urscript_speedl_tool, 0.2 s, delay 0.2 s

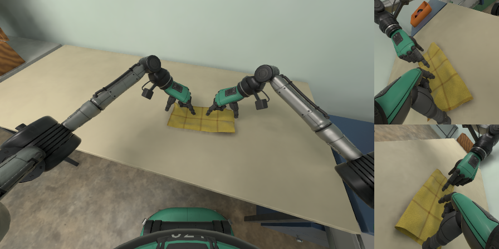R 144 446 371, 6 100 3, -99 5 16, 71, tips 15 -12 123, 15 105 123, 6 43 74, -10 40 66, -22 39 60. L -29 446 393, -5 100 5, -99 -6 14, 71, tips 15 12 123, 15 -106 124, 6 -44 74, -10 -41 65, -21 -40 59. Base. Head 0 45. Camera 1253, 0 81 58, 100 0 0

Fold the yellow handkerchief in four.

speedl(in_tool([0.004, 0.000, 0.024, 0.00, 0.00, 0.00]), a=5) # right
rq_move(66) # right
set_thumb([0.000, 0.000, 0.000]) # right
set_index([0.000, 0.000, 0.000]) # right
set_middle([0.000, 0.000, 0.000]) # right
set_ring([0.000, 0.000, 0.000]) # right
set_little([0.000, 0.000, 0.000]) # right
speedl(in_tool([0.000, -0.002, 0.024, 0.00, 0.00, 0.00]), a=5) # left
rq_move(66) # left
set_thumb([0.000, 0.000, 0.000]) # left
set_index([0.000, 0.000, 0.000]) # left
set_middle([0.000, 0.000, 0.000]) # left
set_ring([0.000, 0.000, 0.000]) # left
set_little([0.000, 0.000, 0.000]) # left
set_base([0.000, 0.000, 0.00])
set_head([0.00, 0.00])
